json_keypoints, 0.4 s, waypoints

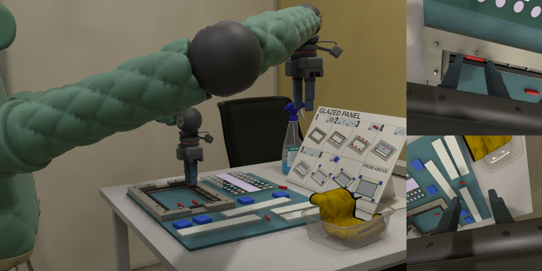R 845 -189 334, 0 0 -100, -3 -100 0, 46. L 666 244 45, 0 0 -100, 13 -99 0, 37. Camera 234 -1225 476, 31 94 -18, 95 -32 -3
{"right": {"points": [844.4, -188.8, 453.7, 845.8, -156.2, 333.6, 843.8, -222.1, 333.8]}, "left": {"points": [666.0, 244.1, 164.9, 669.4, 215.9, 44.9, 661.9, 272.4, 44.9]}}

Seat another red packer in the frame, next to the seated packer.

{"right": {"points": [843.6, -189.2, 454.4, 845.1, -156.6, 334.3, 843.1, -222.6, 334.5]}, "left": {"points": [721.3, 218.6, 200.2, 728.7, 186.8, 80.1, 714.3, 251.3, 80.3]}}
